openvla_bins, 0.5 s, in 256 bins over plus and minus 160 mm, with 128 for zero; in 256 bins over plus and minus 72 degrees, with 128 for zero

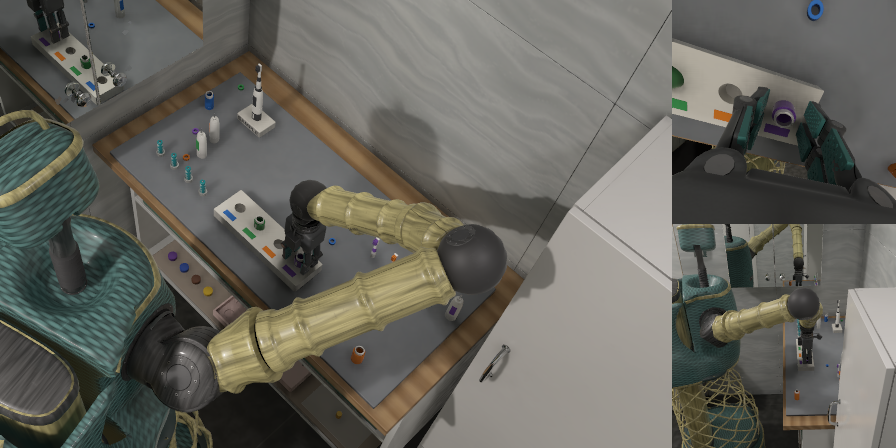R -83 76 1900, -12 55 83, 72 62 -31, 46. Base. Camera 1688, 13 -55 -82

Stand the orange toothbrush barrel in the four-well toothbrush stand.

156 127 68 120 166 184 106 128 128 128
